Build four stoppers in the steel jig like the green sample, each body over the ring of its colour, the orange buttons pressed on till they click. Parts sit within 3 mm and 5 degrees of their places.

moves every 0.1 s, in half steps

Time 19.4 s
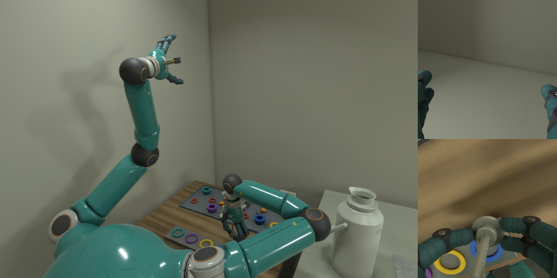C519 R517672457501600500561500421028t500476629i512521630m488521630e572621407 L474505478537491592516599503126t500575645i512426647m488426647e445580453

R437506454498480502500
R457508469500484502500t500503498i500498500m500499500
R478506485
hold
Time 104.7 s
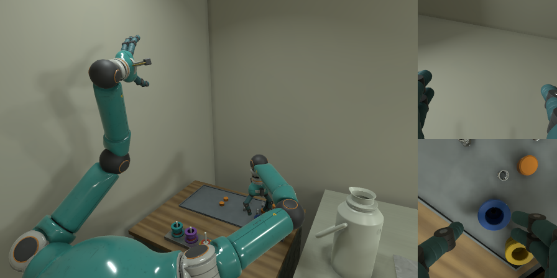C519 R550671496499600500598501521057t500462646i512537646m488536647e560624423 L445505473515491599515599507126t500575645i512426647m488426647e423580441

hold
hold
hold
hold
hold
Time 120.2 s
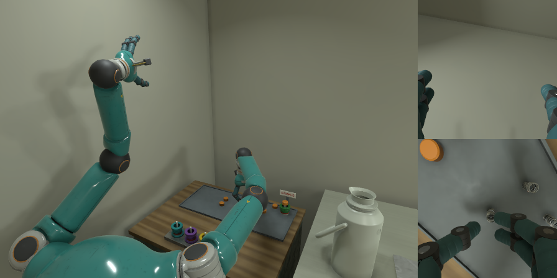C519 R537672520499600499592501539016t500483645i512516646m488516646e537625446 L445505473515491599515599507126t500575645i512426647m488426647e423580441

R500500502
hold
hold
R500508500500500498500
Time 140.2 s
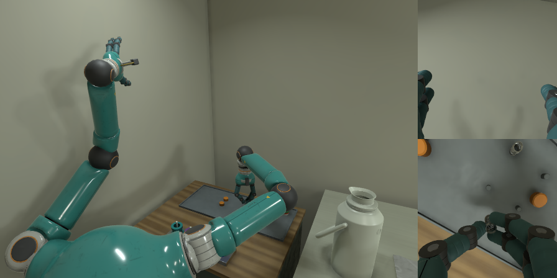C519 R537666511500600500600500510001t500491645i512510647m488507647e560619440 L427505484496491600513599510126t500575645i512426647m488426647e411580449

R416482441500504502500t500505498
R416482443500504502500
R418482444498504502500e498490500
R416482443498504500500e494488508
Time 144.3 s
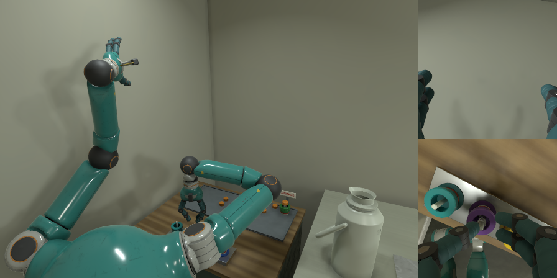C519 R481659475499600499600501497017t500483645i512517646m488517646e550618454 L427505484496491600513599510126t500575645i512426647m488426647e411580449

R574492570500504498500t500503499i500498499m500498499
R576500572t500503499i500497500m500497500e525492467
R576504574502502500500e521494471
R578508574502502500500t500502499i500498500m500498500
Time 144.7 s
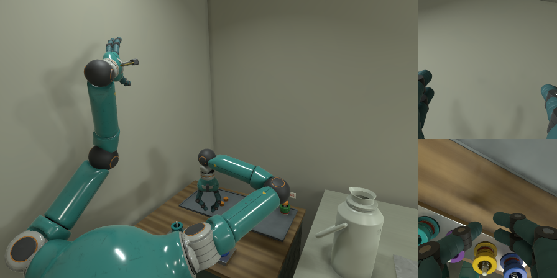C519 R498659490499600499600501495012t500485644i512515646m488515646e556617447 L427505484496491600513599509126t500575645i512426647m488426647e411580449

R578512574t500497501i500502501m500501501
R576512574500502498500i500502501
R574514574
R574516572502502500500m500501500
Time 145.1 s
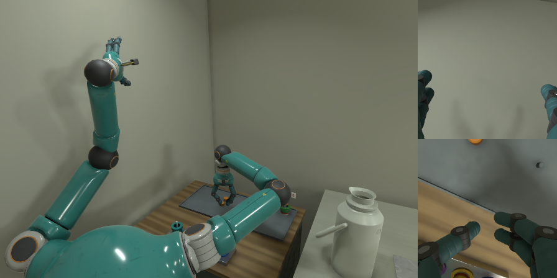C519 R514662506499600499600501494016t500482645i512516647m488516647e556619446 L427505484496491600513599509126t500575645i512426647m488426647e411580449

R576518572502504500500
R576520574
R574520574502502498500
R574520574502502498500
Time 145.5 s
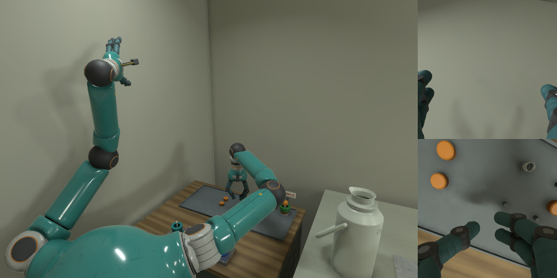C519 R531666521499600499600501491017t500482645i512516647m488516647e553623451 L427505484496491600513599509126t500575645i512426647m488426647e411580449

R570522570502502498500
R564524566502502498500
R550522552502502498500
R535518537
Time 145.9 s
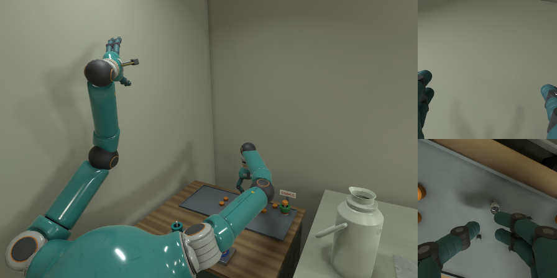C519 R544671533499600499599501490017t500482645i512516647m488516647e546625459 L427505484496491600513599509126t500575645i512426647m488426647e411580449

R515510520
R504502508
hold
R500500500500502500500
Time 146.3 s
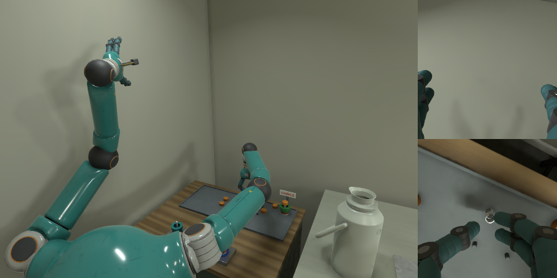C519 R546672535500600500599500490017t500482645i512516647m488516647e543626462 L427505484496491600513599510126t500575645i512426647m488426647e411580449

hold
hold
R498508500502500500500
R498518500t500504500i500495500m500496500
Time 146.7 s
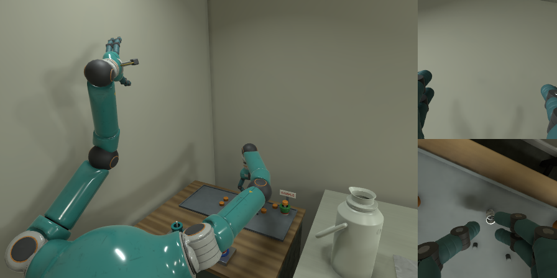C519 R545673535499600500599501489017t500482645i512516647m488516647e544626461 L427505484496491600513599510126t500575645i512426647m488426647e411580449

R500532498m500495500
R500538498t500505500i500494500m500495500
R500526500t500505500i500494500m500495500
Rt500504500i500494500m500495500
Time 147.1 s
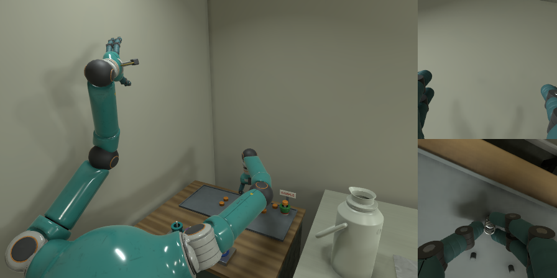C519 R545679535499600500599501489005t500488645i512510647m488511647e545629461 L427505484496491600513599509126t500575645i512426647m488426647e411580449

Rt500505500i500494500m500495500
R500500500t500502499i500497499m500498499
Rt500504498i500497498m500497498
Ri500497497
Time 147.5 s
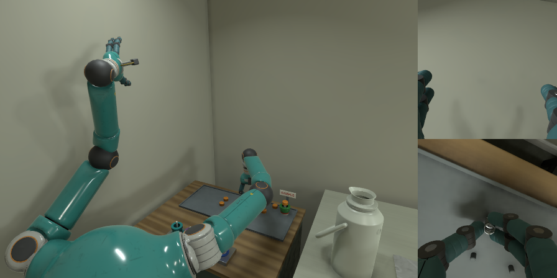C519 R545679535499600500599501489004t500488646i512509647m488510647e545629461 L427505484496491600513599510126t500575645i512426647m488426647e411580449

Rt500506498i500494498m500495499
Rm500495499
R500496500
R498478498
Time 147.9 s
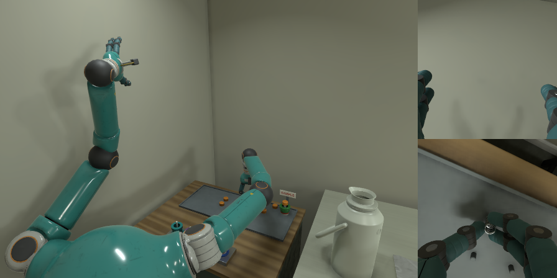C519 R545678535499600500599501489002t500489645i512509648m488508647e545629461 L427505484496491600513599509126t500575645i512426647m488426647e411580449

R490458494
R465456475
R437464458500502500500
R422472446e531480467
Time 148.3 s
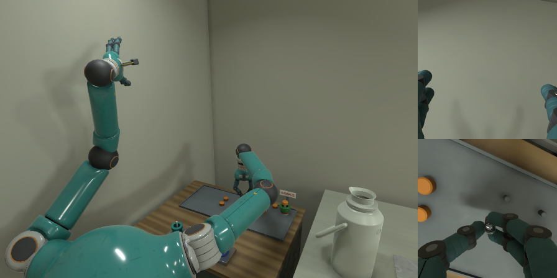C519 R538671530500600501599500489002t500489645i512508648m488508647e548626457 L427505484496491600513599510126t500575645i512426647m488426647e411580449

R416476443500504500500
R416478441
R416480443
R418480444498502502500
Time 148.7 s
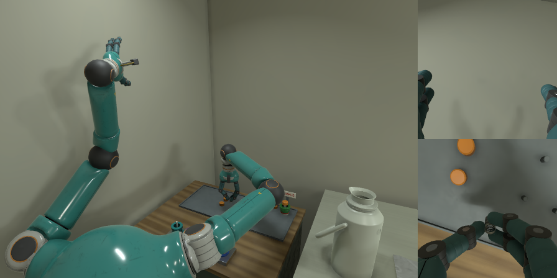C519 R518665517500600501599500487002t500489645i512508648m488508647e552622452 L427505484496491600513599509126t500575645i512426647m488426647e411580449

R418480444
R416480441498502502500
R416482443
R416484443498504500500
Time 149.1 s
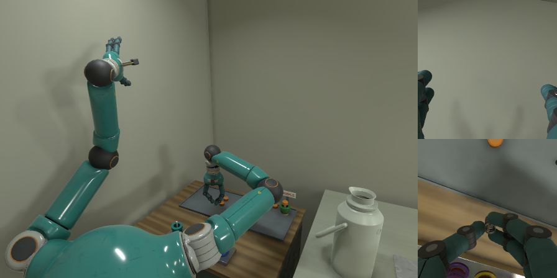C519 R500661505500600501599500485002t500489645i512508648m488508647e551621453 L427505484496491600513599510126t500575645i512426647m488426647e411580449

R416484443
R416484443500502502500e475490525
R416484441500502502500e471488529
R416484443e465492533
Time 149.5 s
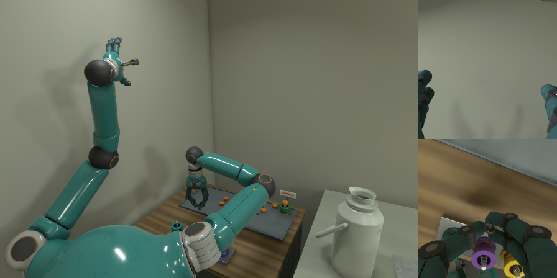C519 R481658492500600501599500483002t500489645i512508648m488508647e546619458 L427505484496491600513599509126t500575645i512426647m488426647e411580449

R416486443498502500500e455492539
R418488446498504500500e453488539
R425492450e455472527
R439498458e459476523
